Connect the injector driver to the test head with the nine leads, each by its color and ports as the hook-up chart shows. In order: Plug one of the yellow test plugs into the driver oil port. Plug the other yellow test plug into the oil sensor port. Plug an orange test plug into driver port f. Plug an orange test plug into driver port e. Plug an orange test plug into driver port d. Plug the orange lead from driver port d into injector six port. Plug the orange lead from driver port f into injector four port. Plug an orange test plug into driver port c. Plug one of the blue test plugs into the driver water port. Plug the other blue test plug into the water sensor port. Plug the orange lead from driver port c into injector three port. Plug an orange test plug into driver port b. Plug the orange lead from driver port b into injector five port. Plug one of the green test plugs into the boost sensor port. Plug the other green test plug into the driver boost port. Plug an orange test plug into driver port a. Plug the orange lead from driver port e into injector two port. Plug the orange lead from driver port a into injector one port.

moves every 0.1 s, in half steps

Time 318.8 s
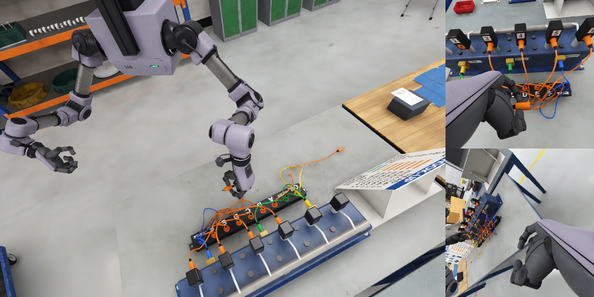C552 R332655372593518532511570430012t516527608i523565609m505543574r489540566l473538559e295659452 L482673337443581511440449561002t514467609i522443610m505455563r488457556l472460551e507654424

hold
hold
hold
hold
hold
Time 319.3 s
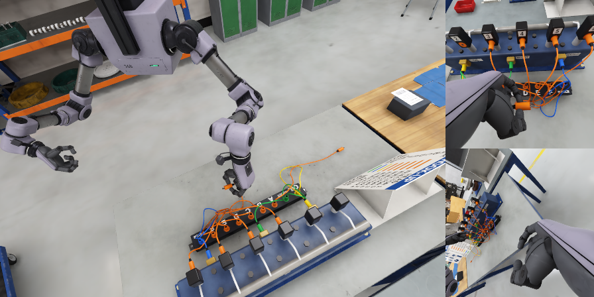C552 R332655373593518533511570430012t516527608i523565609m505543574r489540566l473538559e295659452 L482674339442581511439449561002t514467609i522443610m505455563r488457556l472460551e507654425

hold
hold
hold
hold
hold
L523498497504482498500
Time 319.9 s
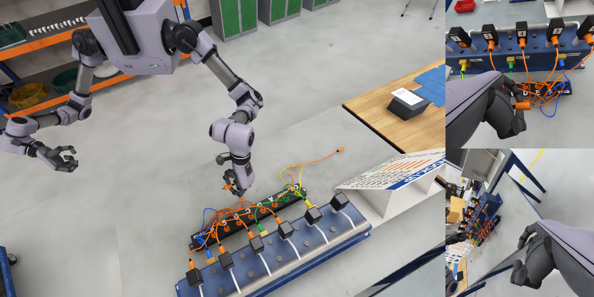C552 R332655373593518533511570430012t516527608i523565609m505543574r489540566l473538559e295659452 L482674339442581510439449560002t514467609i522443610m505455563r488457556l472460551e507654425

L550496495509460496500
L577494493510440494500
L593492490512426493500t501493497
L599492490510418494500t501492496i499508495
L598490491506416493500t502490495i499509494
